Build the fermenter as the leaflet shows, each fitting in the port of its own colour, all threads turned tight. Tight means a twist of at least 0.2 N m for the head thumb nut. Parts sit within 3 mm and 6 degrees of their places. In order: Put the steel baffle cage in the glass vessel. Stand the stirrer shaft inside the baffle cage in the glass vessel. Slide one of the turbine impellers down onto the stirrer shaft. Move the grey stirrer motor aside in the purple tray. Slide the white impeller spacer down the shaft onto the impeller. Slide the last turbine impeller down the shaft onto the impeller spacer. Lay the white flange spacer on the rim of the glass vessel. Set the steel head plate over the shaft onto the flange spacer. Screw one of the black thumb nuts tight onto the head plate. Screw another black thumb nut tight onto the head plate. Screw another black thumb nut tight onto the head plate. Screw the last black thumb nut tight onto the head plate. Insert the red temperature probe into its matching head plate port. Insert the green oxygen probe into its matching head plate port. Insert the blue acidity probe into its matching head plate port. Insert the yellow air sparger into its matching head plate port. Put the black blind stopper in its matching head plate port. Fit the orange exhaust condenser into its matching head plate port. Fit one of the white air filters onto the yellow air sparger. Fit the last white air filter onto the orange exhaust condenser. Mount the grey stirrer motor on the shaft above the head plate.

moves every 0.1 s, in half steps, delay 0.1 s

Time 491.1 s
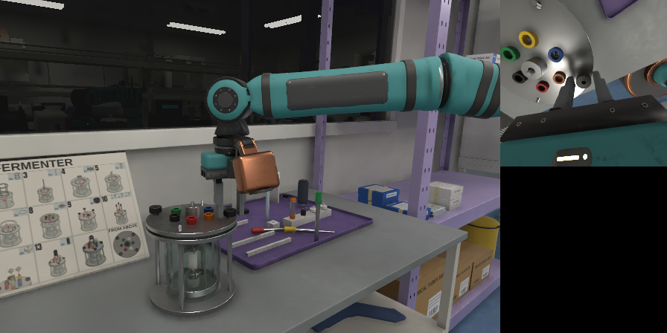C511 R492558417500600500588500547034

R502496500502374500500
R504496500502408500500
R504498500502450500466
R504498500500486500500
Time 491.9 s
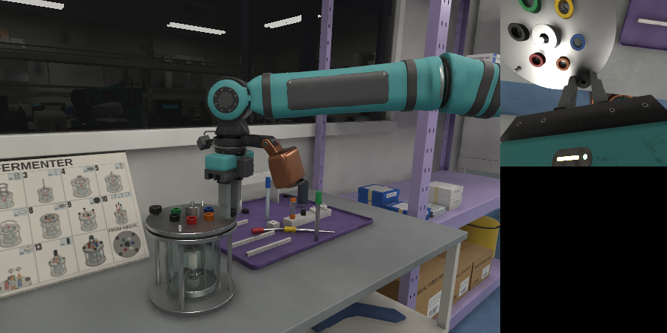C511 R492558417500600500557500582024

R502498500498644500500
R502498500498646500500
R502498500498646500500
R502498500500646502500
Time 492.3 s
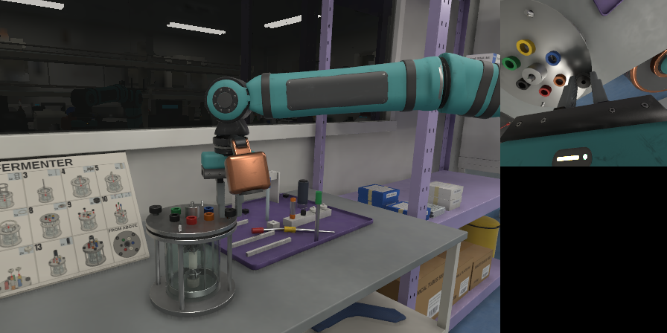C511 R492558417500600500599500516024

R502498500500648502500
R502498500500648502500
R502498500500648502500
R502498500500646502500
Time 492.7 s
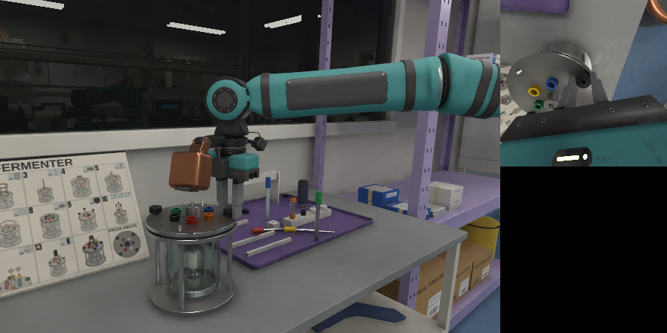C511 R492558417500600500578500437024

R502498500500646502500
R502498500500648502500
R502498500500648502500
R502498500500648502500
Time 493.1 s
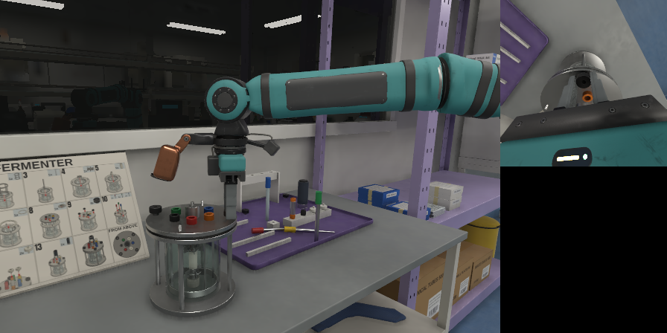C511 R492558417500600500506500400024

R502498500500648502500
R502498500500648502500
R502498500500646500500
R502498500500646500500
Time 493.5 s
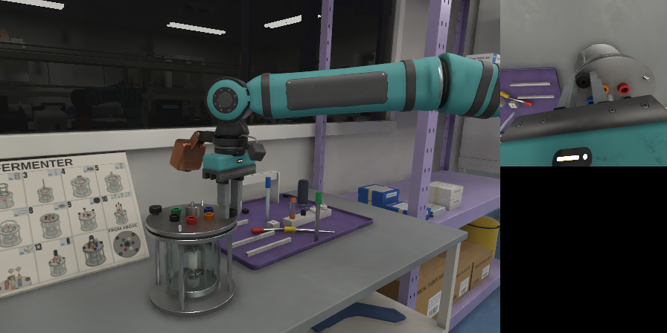C511 R492558417500600500430500428024

R502498500500646500500
R502498500500648500500
R502498500500648500500
R502498500500648500500
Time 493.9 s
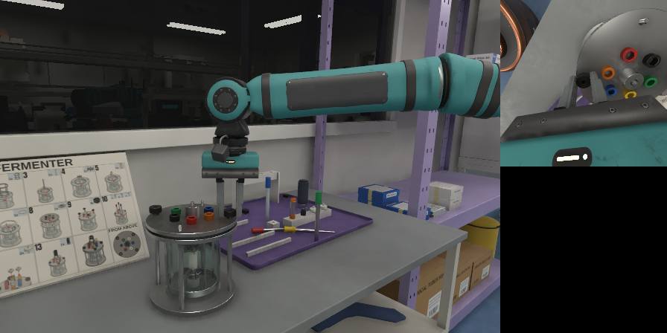C511 R492558417500600500400500503024

R502498500500648500500
R502498500500648500500
R502498500500648500500
R502498500500646500500
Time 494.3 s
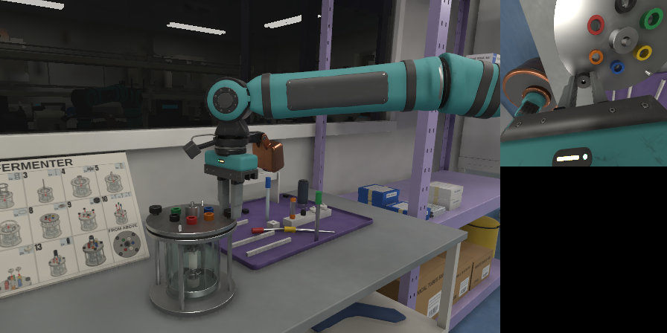C511 R492559417500600500435500576024

R502498500500626500500
R502498500500582500500
hold
R502498500500514500500
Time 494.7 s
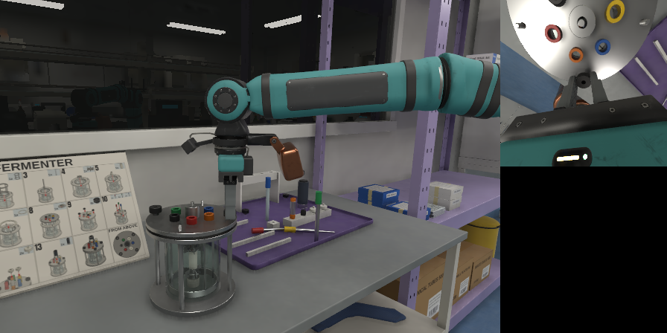C511 R492559417500600500494500600024

hold
hold
hold
R502498500500492500510
R504498500500478500500
